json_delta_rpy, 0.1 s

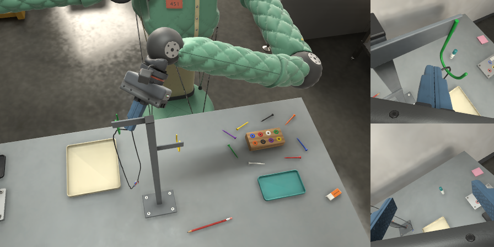R 499 -615 716, 83 -19 -52, -31 -94 -14, 110. L 782 -276 520, 58 -53 -63, -67 -74 0, 0. Camera 1211 -247 1210, -51 13 -85, 20 98 3

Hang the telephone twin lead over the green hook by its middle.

{"left": {"position": {"x": 0.1, "y": 0.3, "z": 0.2}, "grip": 0.27}}
